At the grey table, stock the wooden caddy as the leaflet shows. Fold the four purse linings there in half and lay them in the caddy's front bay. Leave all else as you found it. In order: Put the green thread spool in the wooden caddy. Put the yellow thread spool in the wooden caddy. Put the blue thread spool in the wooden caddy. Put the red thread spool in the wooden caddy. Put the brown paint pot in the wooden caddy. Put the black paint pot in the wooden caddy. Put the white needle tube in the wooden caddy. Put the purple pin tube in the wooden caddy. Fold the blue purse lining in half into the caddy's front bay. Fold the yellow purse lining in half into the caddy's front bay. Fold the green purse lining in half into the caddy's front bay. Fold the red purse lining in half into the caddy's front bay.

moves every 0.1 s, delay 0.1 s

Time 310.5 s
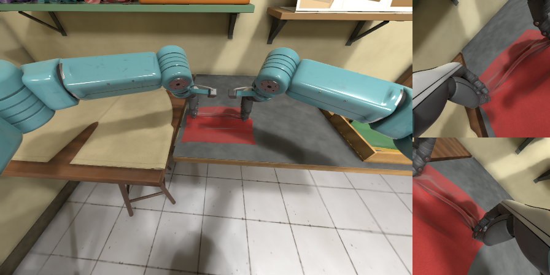C546 R536575348500600499508501600000t517541624i521553625m504552624e595534282 L490575352500600501493501400000t516460624i521446625m505447624e420526296 E504546

hold
L500500500
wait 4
L501501500
hold
hold
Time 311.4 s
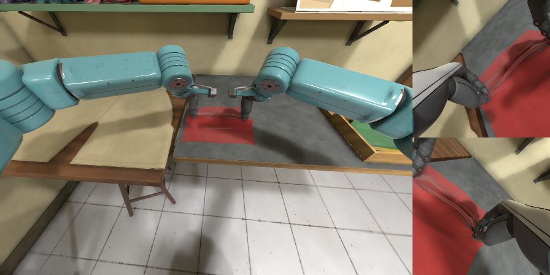C546 R536575348500600500508500600000t517541624i521553625m504552624e595534282 L490574352500600501493501400000t516460624i521446625m505447624e420526296 E504546

hold
R500497500 L500497500
R500494500 L500493500
R500490500 L500490500e501491499
R500488500 L499488500
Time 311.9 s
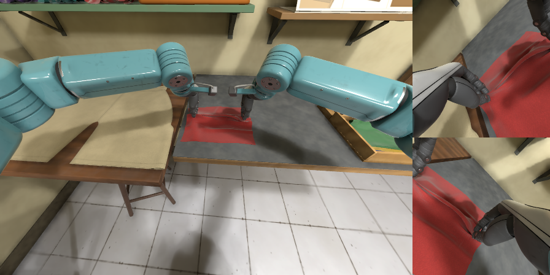C546 R536573348500600500508500600000t517541624i521553625m504552624e595534282 L490573352500600501493501400000t516460624i521446625m505447624e421525296 E504546

R500487500501500500500 L499487500
R500487501 L500487500500501500500
R500486501 L500486500
R500486500 L500485500
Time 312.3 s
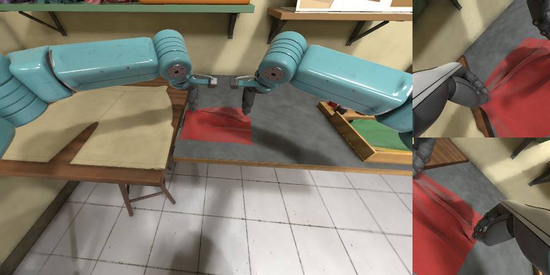C546 R536568348500600501508499600000t517540624i521553625m504552624e594532282 L490568352500600501492501400000t516460624i521446625m505447624e421522296 E504546

R500486500 L500485500
R500485500501500500500 L500486500
R500484500e500489499 L500485500
R500484499 L501484500
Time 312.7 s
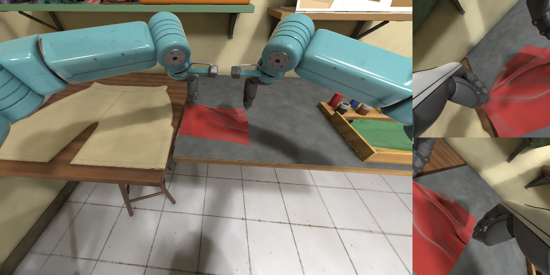C546 R536561348500600501508499600000t517540624i521553625m504552624e594529282 L490561352500600501492501400000t516460624i521446625m505447624e421520295 E504546

R501484499501500500500 L501483500501500500500
R500484500 L501484500
R501483500501500499500 L500483499502500500500
R501482499 L501482499
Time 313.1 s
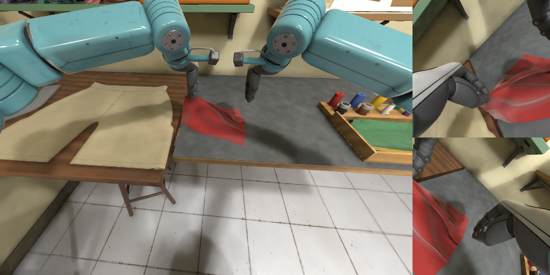C546 R536554348500600502508498600000t517540624i521553625m504552624e593525282 L490554352500600502492502400000t516460624i521446625m505447624e422517295 E504546

R501482499501500500500 L501481499502500500500e502488497
R501481499502500500500 L502481499
R503480499502500500500 L503481499502500500500
R504480498502500500500 L505480498
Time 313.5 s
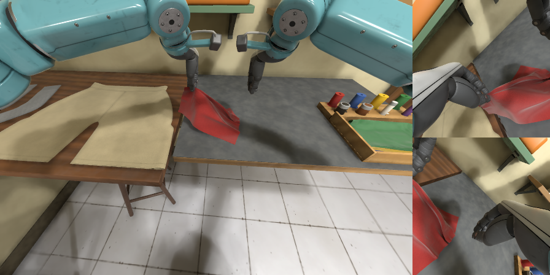C546 R537547348501600505508495600000t517540624i521553625m504552624e593521282 L491547352500600504492504400000t516460624i521446625m505447624e422513294 E504546

R506479498502500500500 L506479498502500500500
R506478497502500500500 L506478497502500500500
R506481498502500500500 L505481498502500500500
R505486498502500500500 L504486498502500500500
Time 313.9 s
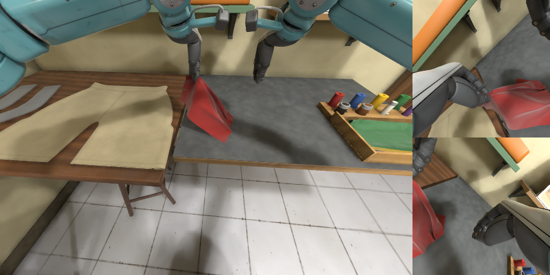C546 R539538347500600507508493599000t517540624i521553625m504552624e594518280 L493538351500600507492507401000t516460624i521446625m505447624e425509293 E504546

R503493499 L503493499
hold
hold
hold
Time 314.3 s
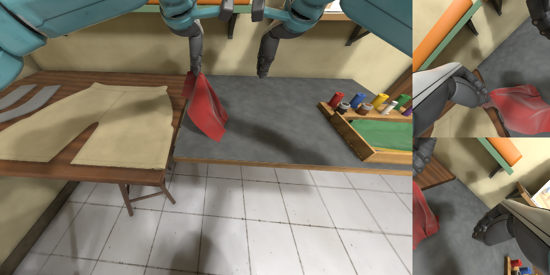C546 R540535347500600509508491599000t517540624i521553625m504552624e595516280 L494535350500600509492509401000t516460624i521446625m505447624e426507293 E504546

hold
hold
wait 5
R497508502t498496501i500504501m500505502 L496503501500501500500
R494516503498501500500t498490501i500510501m500511502e498504502 L492506501499502500500
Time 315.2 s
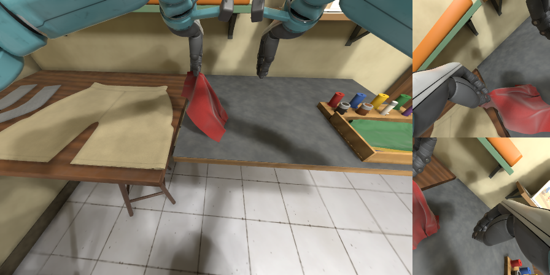C546 R540535347501600509508491599000t517540624i521553625m504552624e594516280 L494535350500600509492509401000t516460624i521446625m505447624e426507293 E504546

R491524504t498487500i500513500m500513501 L489510502498503499500
R489527505498500500500i500510500m500510500 L489511502498504499500e486504498
R488528504497500500500 L489512502498504500500e486506498
R488527504 L489512501499504500500e487508499
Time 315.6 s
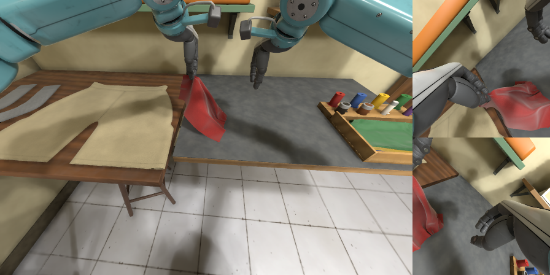C546 R537544348501600506508494599021t515529624i521565625m504565625e593519281 L490539351501600507488507401000t516460624i521446625m505447624e422509292 E504546

R488527505498500500500t500499500 L490514502499504500500e489509500
R487524504 L491513502499504500500
R487524504498500500500 L491513501498504501500
R486523504 L492513501498504500500
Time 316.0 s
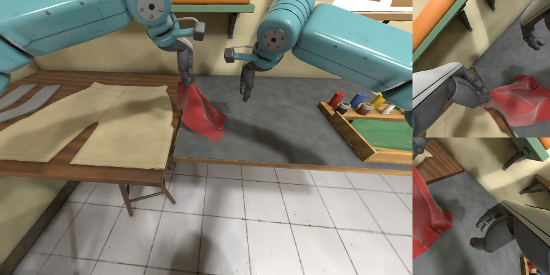C546 R531555350501600503509497600025t515527624i521567625m504567625e589524284 L486544351501600505482505402000t516460624i521446625m505447624e417512292 E504546

R486522504 L493513501498503500500
R486520503499500500500 L494513501499503500500
R488517502 L495511501499503501500
R490512502 L496508501
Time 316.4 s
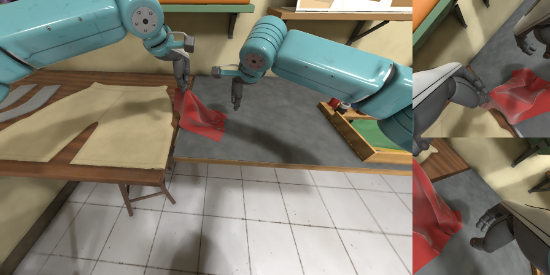C546 R526564351501600501509499600026t515527624i521567625m504567625e584528286 L483549352501600502477503403000t516460624i521446625m505447624e413516292 E504546

R495507501 L498504500
hold
hold
hold
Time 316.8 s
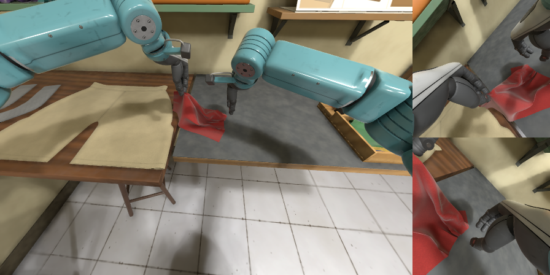C546 R523568352501600501509499600026t515527624i521567625m504567625e582530287 L482552352500600502476502403000t516460624i521446625m505447624e412517292 E504546

hold
hold
R493504500t500499500i500501500m500501500
R486508499500499501500
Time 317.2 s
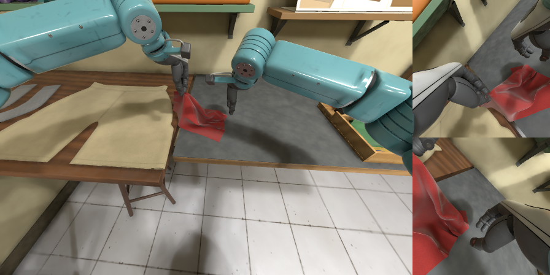C546 R523568352501600501508499600026t515527624i521567625m504567625e582530287 L482552352500600502476502403000t516460624i521446625m505447624e412517292 E504546

R482512498e489502503
R483513499t500499500
R485513499
R489513499
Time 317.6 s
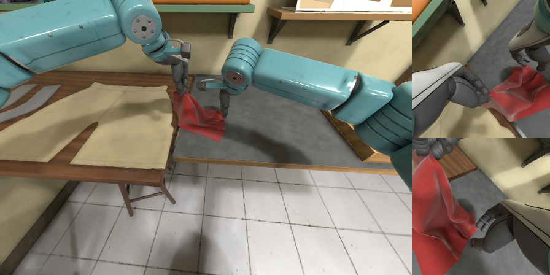C546 R517571351500600501508499600027t515526624i521568625m504568625e578531288 L482552352500600502476502403000t516460624i521446625m505447624e412517292 E504546

R494513499
R497512499
R498510499
R498509500
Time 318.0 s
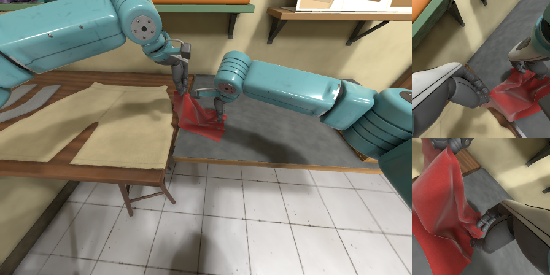C546 R513577351500600501508499600028t515525624i521568625m504568625e575534289 L482552352500600502476502403000t516460624i521446625m505447624e412517292 E504546

R499507500
R500505500
R500504500
hold
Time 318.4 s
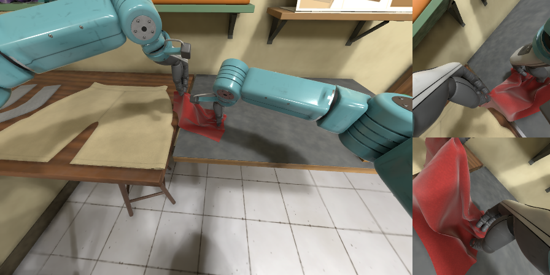C546 R513580351500600501508499600028t515525624i521568625m504568625e575536289 L482552352500600502476502403000t516460624i521446625m505447624e412517292 E504546

hold
R500501500
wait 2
Rt501510500i500494500m500493500
hold
Rt501511500i500494500m500492500
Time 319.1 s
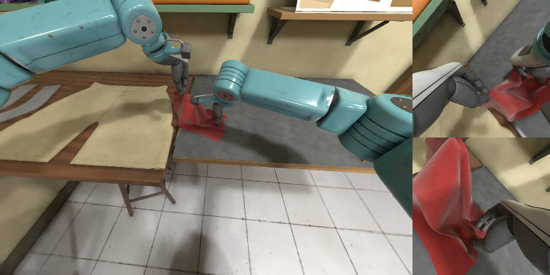C546 R513581351500600501508499600026t515526624i521567625m504567625e575536289 L482552352500600502476502403000t516460624i521446625m505447624e412517292 E504546

Rt501513499i500495500m500495500
Rt502515497i500496500
Rt502516496
Rt500503499
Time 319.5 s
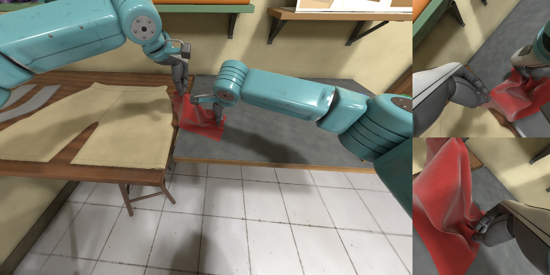C546 R513581351500600501508499600008t516537625i521560625m504559626e575536289 L482552352500600502476502403000t516460624i521446625m505447624e412517292 E504546

Rt499494501
Rt499492501
Rt500493501
hold
